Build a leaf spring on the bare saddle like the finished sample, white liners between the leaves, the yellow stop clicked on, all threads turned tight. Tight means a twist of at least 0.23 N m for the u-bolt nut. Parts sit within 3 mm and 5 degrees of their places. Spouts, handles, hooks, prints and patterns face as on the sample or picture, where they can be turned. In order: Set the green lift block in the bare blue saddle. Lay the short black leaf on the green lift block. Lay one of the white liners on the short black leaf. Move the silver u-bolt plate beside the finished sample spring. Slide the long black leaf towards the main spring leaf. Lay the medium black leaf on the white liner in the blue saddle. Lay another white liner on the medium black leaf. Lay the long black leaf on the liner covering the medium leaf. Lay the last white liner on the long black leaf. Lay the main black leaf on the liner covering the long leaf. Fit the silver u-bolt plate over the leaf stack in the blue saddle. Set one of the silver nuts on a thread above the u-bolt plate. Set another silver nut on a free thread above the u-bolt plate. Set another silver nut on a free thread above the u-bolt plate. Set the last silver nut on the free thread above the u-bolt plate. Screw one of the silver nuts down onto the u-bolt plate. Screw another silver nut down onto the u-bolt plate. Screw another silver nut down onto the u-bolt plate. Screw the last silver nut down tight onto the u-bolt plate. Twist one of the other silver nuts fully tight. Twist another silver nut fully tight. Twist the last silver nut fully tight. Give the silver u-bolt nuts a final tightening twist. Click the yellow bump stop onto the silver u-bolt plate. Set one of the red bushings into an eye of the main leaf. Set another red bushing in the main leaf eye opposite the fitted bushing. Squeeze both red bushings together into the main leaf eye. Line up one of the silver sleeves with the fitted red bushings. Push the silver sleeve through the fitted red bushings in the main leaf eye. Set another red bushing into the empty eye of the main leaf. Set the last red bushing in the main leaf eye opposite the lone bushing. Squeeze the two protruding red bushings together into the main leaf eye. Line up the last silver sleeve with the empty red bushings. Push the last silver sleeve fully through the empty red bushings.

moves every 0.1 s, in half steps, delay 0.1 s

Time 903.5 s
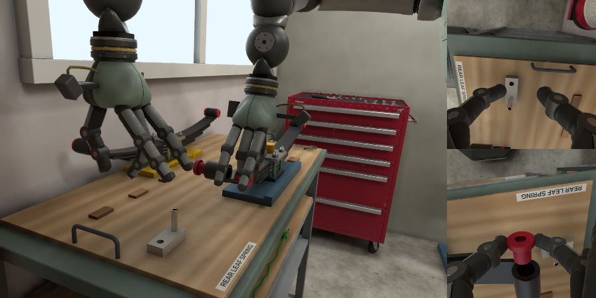C515 R510547398491599487456484412026t500477645i523586642m500520646r477579645e545454471 L461536369500600500409500542034t500527645i523399631m500475647r477397629e491434308

R488496503
R489498505
R492498506502500499500
R494498505507500497500
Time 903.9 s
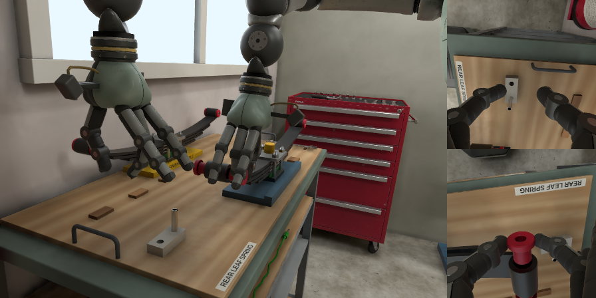C515 R507547399491599487457484411026t500477645i523586642m500520646r477579645e544453471 L461536369500600500409500542034t500527645i523399631m500475647r477397629e491434308

R495498503514500496500
R497498499517500494500e481474449
R496498500518502492500e481462440
R494498501518502492500e483462435
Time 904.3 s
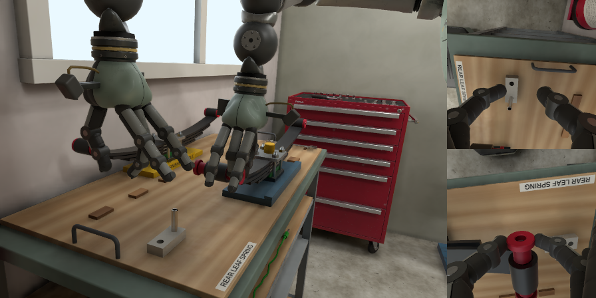C515 R506547399495600497456495410026t500477645i523586642m500520646r477579645e541448460 L461536369500600500409500542034t500527645i523399631m500475647r477397629e491434308

R494498501519500493500e486464432
R495498503517500494500
R496500502513500494500
R501500502507500497500
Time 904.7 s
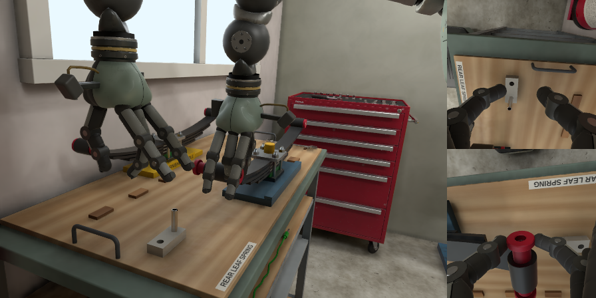C515 R506547399501599510456510411026t500477645i523586642m500520646r477579645e538443448 L461536369500600500409500542034t500527645i523399631m500475647r477397629e491434308

R504498500
hold
hold
hold
